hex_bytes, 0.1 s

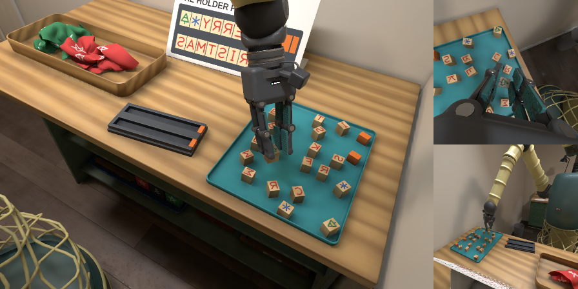R 114 414 392, 17 87 -46, -94 1 -33, 23. Base. Camera 523, 1 73 69, 100 -1 0

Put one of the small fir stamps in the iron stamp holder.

76B8D17A9720803999D8D800800800
